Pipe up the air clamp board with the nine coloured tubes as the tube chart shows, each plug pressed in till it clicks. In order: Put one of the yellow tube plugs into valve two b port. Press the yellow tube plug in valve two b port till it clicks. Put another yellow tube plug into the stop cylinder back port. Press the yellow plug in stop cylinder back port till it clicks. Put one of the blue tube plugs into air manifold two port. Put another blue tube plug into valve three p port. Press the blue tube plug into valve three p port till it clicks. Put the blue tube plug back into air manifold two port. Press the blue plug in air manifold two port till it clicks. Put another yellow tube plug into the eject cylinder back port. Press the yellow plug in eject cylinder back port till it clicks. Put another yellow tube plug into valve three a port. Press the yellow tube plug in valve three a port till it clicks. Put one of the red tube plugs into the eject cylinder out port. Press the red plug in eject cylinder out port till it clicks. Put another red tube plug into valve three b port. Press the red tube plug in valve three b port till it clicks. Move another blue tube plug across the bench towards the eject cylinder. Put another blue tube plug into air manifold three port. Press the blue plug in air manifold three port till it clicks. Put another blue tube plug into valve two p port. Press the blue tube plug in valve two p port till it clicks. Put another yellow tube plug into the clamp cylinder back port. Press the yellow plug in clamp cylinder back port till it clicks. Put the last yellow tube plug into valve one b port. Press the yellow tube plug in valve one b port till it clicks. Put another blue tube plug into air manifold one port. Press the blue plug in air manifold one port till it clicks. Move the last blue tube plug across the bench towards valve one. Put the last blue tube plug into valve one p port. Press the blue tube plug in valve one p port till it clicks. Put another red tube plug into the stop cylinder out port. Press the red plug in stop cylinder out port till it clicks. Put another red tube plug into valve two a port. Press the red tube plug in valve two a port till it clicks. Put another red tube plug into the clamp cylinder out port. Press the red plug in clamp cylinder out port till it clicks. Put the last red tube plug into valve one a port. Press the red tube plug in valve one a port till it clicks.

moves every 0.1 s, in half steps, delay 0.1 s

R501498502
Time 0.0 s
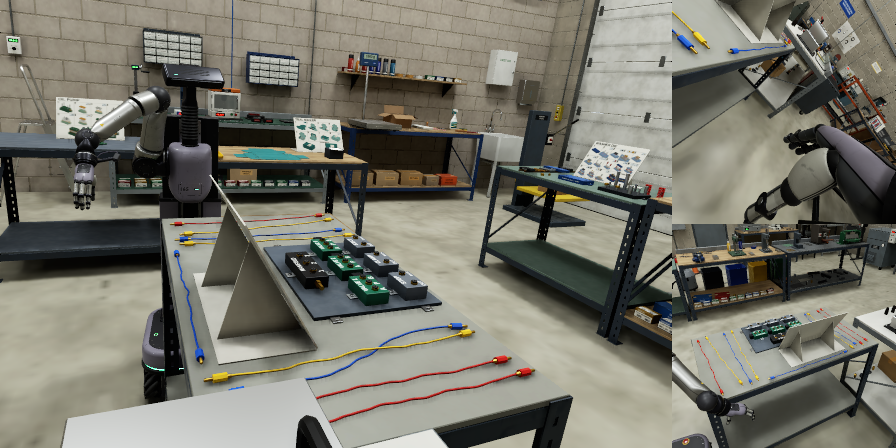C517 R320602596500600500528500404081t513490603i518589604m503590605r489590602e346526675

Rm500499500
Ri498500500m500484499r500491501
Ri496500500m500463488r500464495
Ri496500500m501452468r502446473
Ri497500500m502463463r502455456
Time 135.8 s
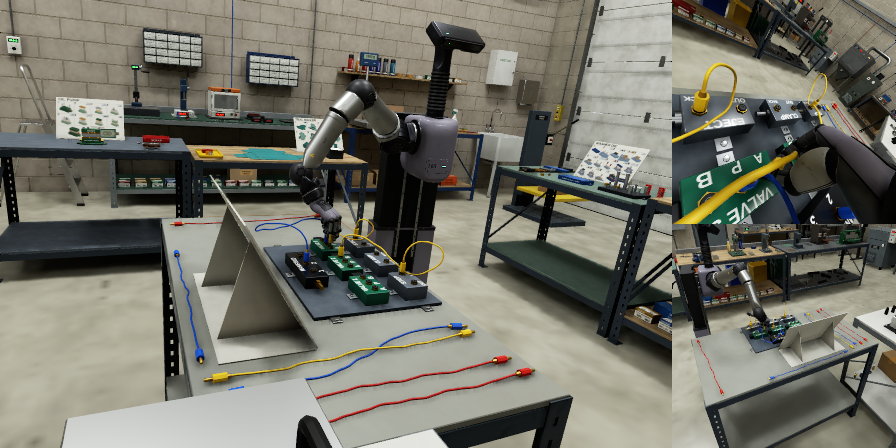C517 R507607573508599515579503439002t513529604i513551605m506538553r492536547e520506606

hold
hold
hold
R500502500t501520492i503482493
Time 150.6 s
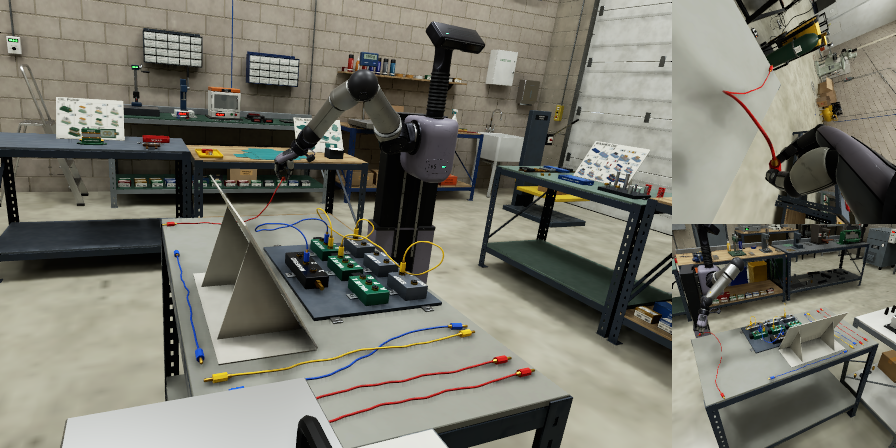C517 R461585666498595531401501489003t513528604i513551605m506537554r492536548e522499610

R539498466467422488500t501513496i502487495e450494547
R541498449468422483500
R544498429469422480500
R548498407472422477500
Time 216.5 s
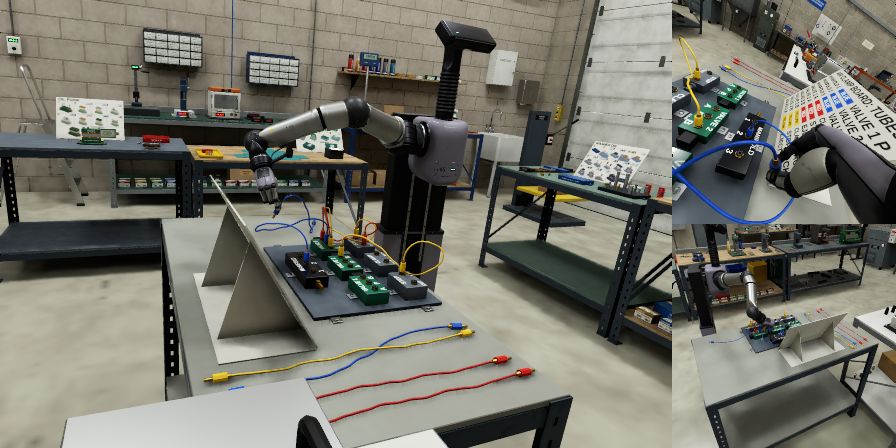C517 R470585561539592502505500400003t512529604i514550605m505538553r492536547e517518596

R586554452498530445500
R558562469498520462500
R533558485
R515544494498504492500
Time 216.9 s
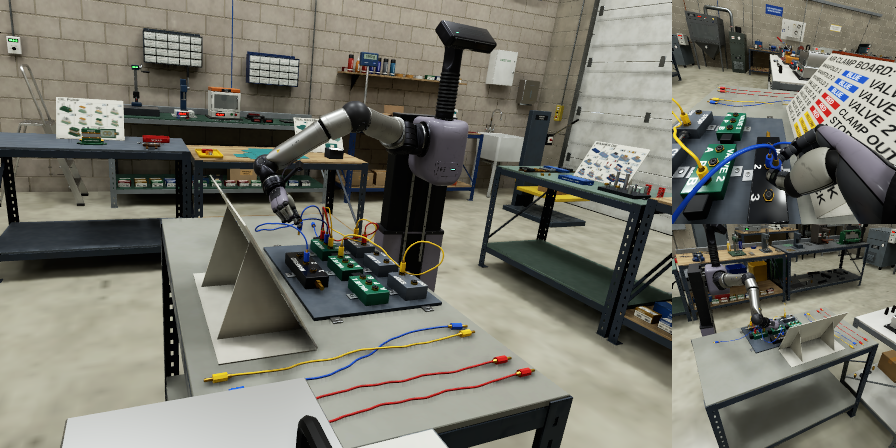C517 R485594553565576493488500401003t512529604i514550605m505538553r492536547e517521594

R504526500
R503514501
hold
hold
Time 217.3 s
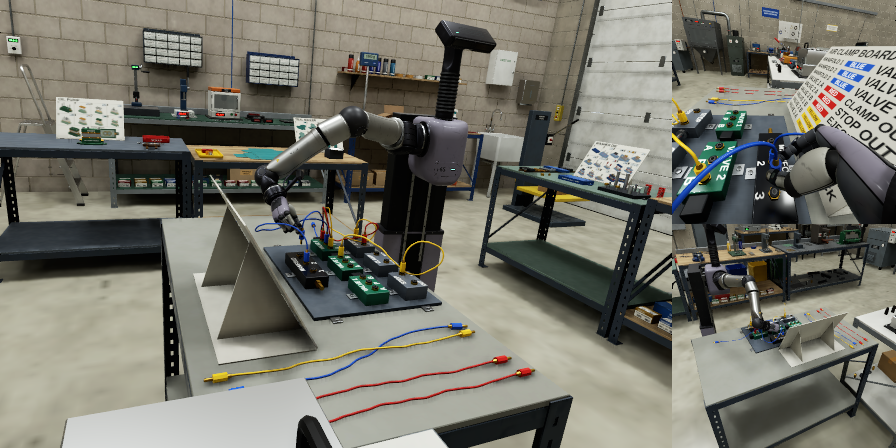C517 R486599552566574491487500401003t512529604i514550605m505538553r492536547e516525594

Rt503514495
hold
hold
R498506501502500499500
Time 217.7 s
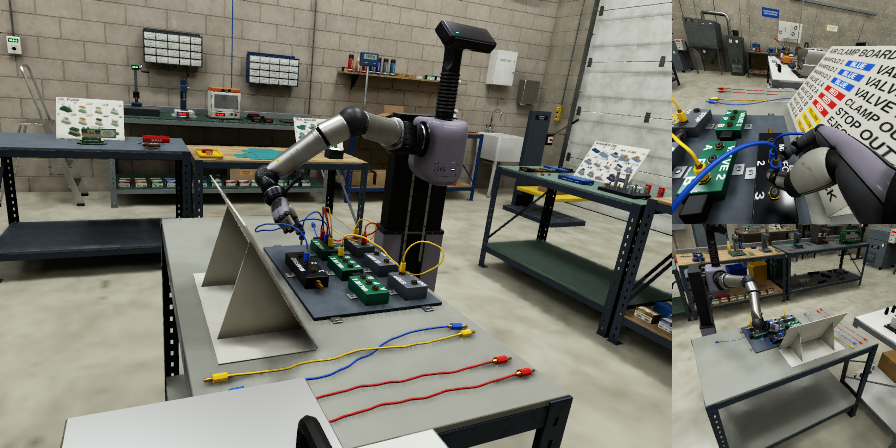C517 R486599552566574491487500401003t513529604i514550605m505538553r492536547e516525594

R498514501503500496500
R498524501
R498528501
R500528500502500499500
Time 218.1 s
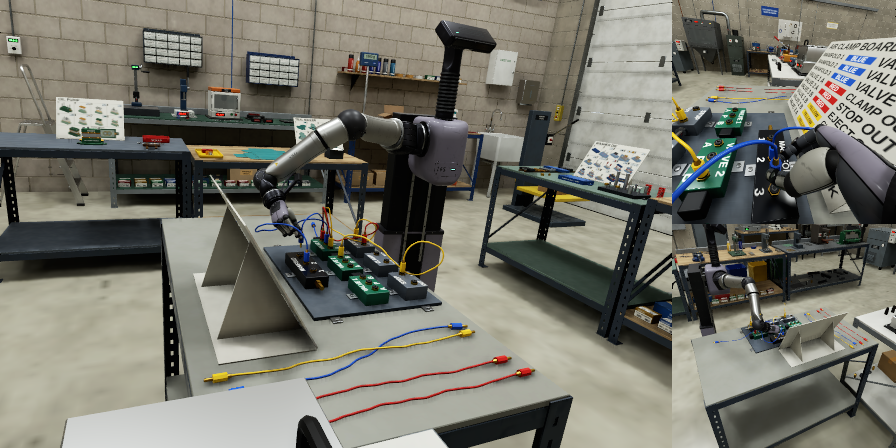C517 R485602552568573492487501401003t513529604i514550605m505538553r492536547e515527594

R501522502
R503518501
R503514501e490508507
R503510501500500504500
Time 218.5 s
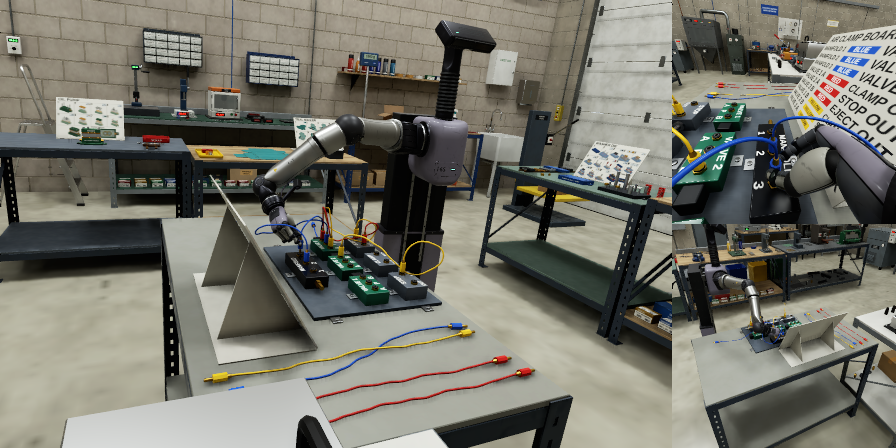C517 R485606552568573493487502401003t513529604i514550605m505538553r492536547e514531595

R503504501501500511500
R505500502503500528500
R507498501507500544500
R511498499507500555500
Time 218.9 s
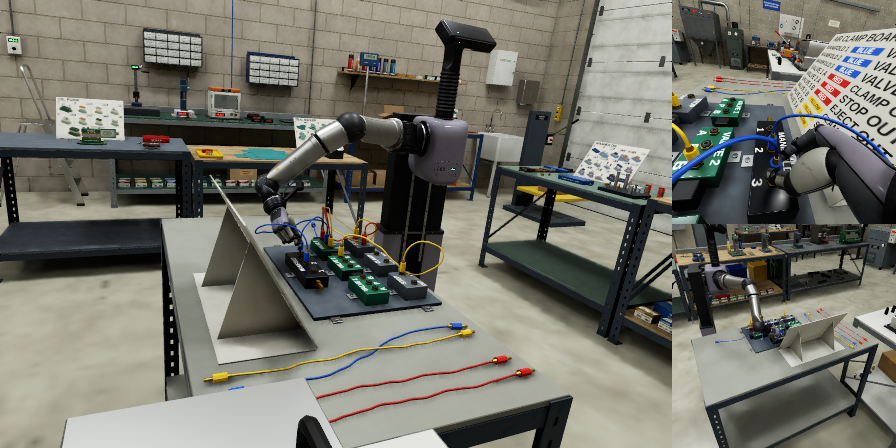C517 R485607552561579493487502401003t514529604i514550605m505538553r492536547e514529594

R509498500510500561500
R510498502509498563500
R508498502509498559500t500513496
R505500504506500542500
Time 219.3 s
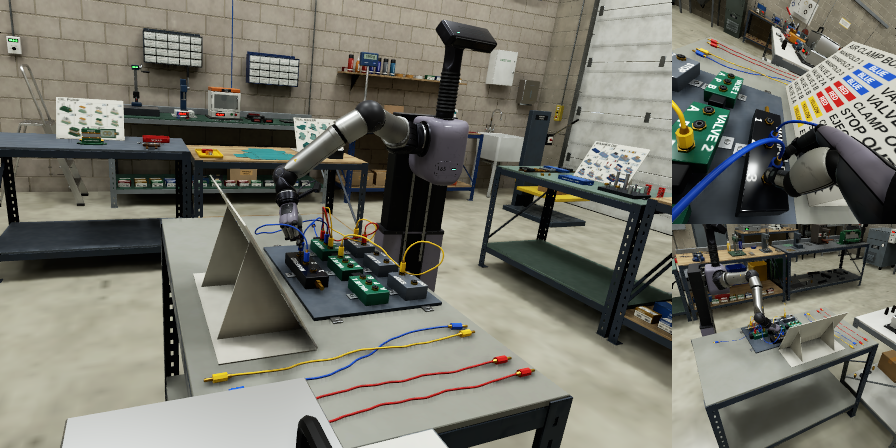C517 R486606552531595497487501401002t515529604i514550605m505538553r492536547e527520588

R502500504506500524500
R499502503503500510500
hold
hold
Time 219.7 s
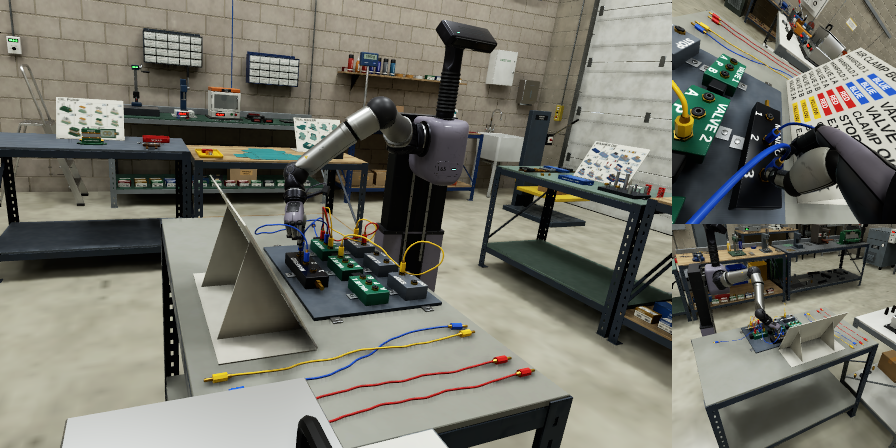C517 R486606552518598500487502401003t515529604i514550605m505538553r492536547e534517585

hold
R498502505t500519492i503480491
R497504506t500523490i504477489
R497510506
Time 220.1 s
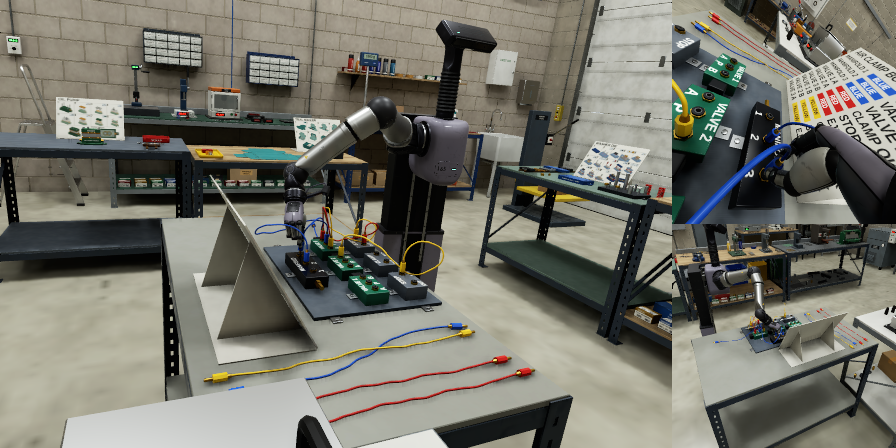C517 R486606552518598500487502401002t515529604i514550605m505538553r492536547e534517585

R496516505
R498520505i504477489
R498522505
hold
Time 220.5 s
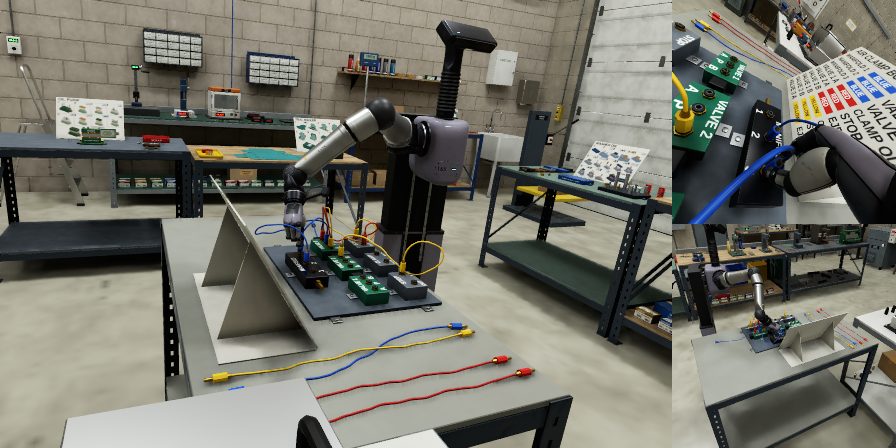C517 R485608552518598499487501401002t515530604i513550605m505538553r492536547e534518585

hold
hold
hold
R501504502t500517493i503482492
R502498499t500506498i501494498
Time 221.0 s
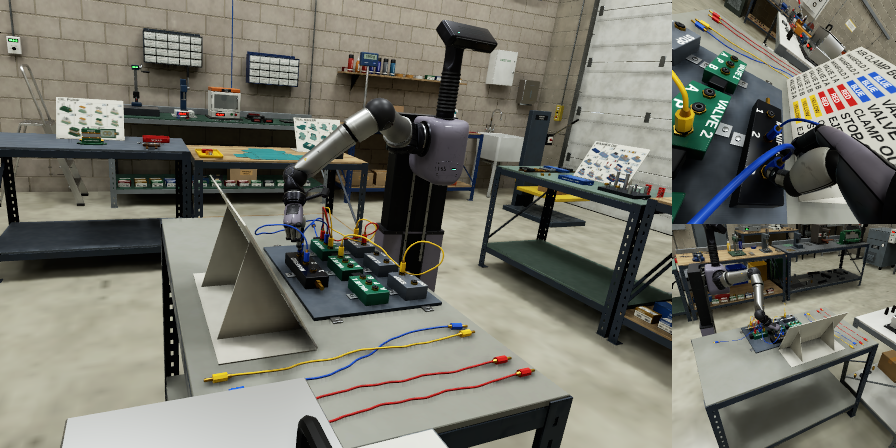C517 R485608552518598499487501401002t515530604i514550605m505538553r492536547e533518585

R502496499t500499500i499501500
Rt500498500i496502500
R503490501t501497500i498503500
R501484502498500501500t501496500i499504500
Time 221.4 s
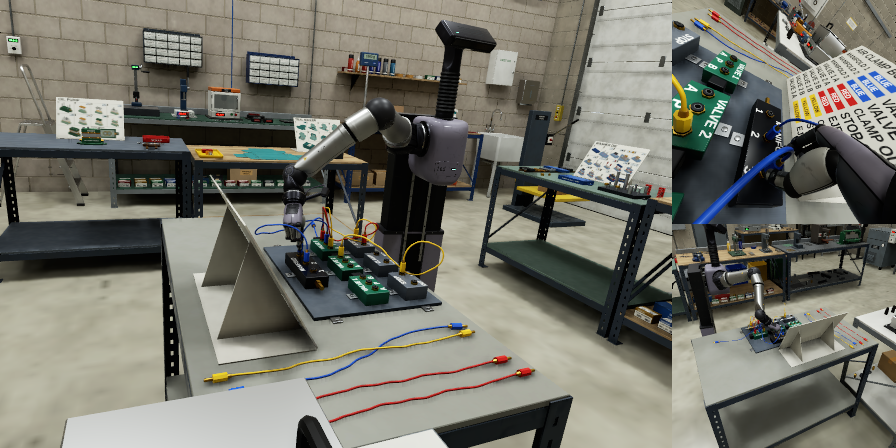C517 R485608552518598500487502401005t514527604i515552605m505538553r492536547e534517585

R502476504t500495500i499505500m500499504r500499504
R500476504496500502500t499496500i499503500m500500505r500498505
R501480502i499502500m500500505r500498506
R501486502t498499500m500500505r500499505
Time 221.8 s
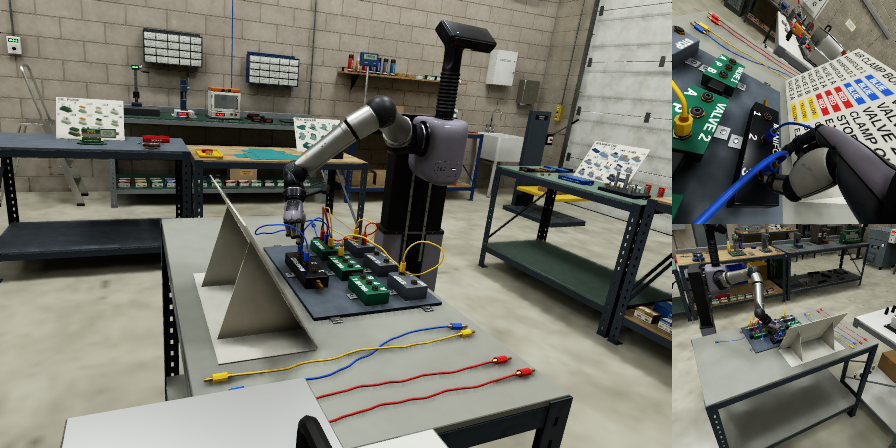C517 R485605552517598499487501401012t514523604i514556605m505537556r492535550e535516586

Rm500500502
Rm500500502r500500502
Rm500500502
Rr500500501
hold
Rm500500501
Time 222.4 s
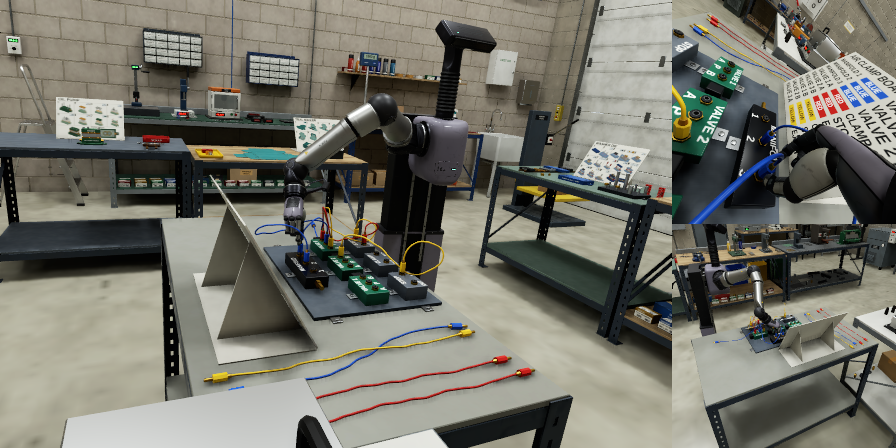C517 R485603552517599498487500401013t512522604i513557605m505537562r492534555e535515586

Rt500507500i500495500
R503496501t500509500
R504496500t500504500i500495500
Rt500503500i500495500
R503498501499500503500t500499500i500499500
